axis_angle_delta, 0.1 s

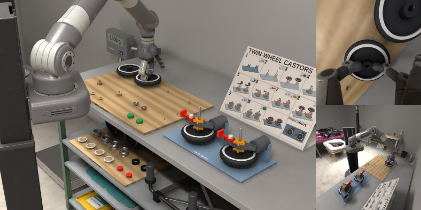R 542 473 44, 1 2 -100, 63 77 2, 24, tips 0 -27 158, 30 125 157, 0 20 161, -30 124 157. Base. Camera -78 -1482 907, 29 85 -44, 95 -32 0

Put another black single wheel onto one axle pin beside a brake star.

position: 0.0 0.0 0.0; gripper: 0.8; thumb: 0.0 0.3 -0.2; index: 0.0 -0.8 0.7; middle: 0.0 -0.5 -0.3; ring: 0.0 -0.7 0.6
